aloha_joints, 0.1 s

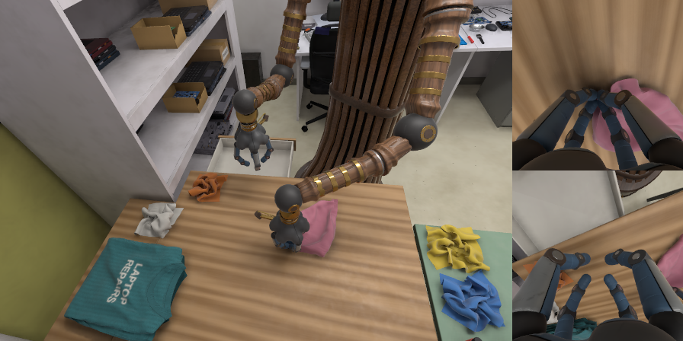R joints 13 15 -38 101 10 -113 -32, 585 -66 937, 0 0 -100, 50 87 0, 44, tips 0 -32 179, 32 0 179, 0 32 179, -32 0 179. L joints 38 35 -70 69 33 -83 97, 702 234 800, 0 0 -100, -29 -96 0, 4, tips 0 10 180, 13 -1 180, 0 -13 180, -11 1 180. Torso joints 544. Base. Camera 1010 542 1699, -38 -55 -74, -74 66 -11
[0.667, 0.616, -1.224, 1.203, 0.578, -1.453, 1.688, 0.02, 0.000, 0.010, 0.180, 0.013, -0.001, 0.180, 0.000, -0.013, 0.180, -0.011, 0.001, 0.180, 0.220, 0.261, -0.661, 1.769, 0.175, -1.968, -0.557, 0.23, 0.000, -0.032, 0.179, 0.032, 0.000, 0.179, 0.000, 0.032, 0.179, -0.032, 0.000, 0.179, 0.544, 0.000, 0.000, 0.000]

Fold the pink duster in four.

[0.707, 0.603, -1.238, 1.270, 0.567, -1.495, 1.670, 0.00, 0.000, -0.008, 0.169, -0.015, 0.000, 0.163, 0.000, 0.012, 0.164, 0.014, 0.000, 0.163, 0.220, 0.260, -0.661, 1.771, 0.174, -1.969, -0.557, 0.23, 0.000, -0.032, 0.179, 0.032, 0.000, 0.179, 0.000, 0.032, 0.179, -0.033, 0.000, 0.179, 0.544, 0.000, 0.000, 0.000]
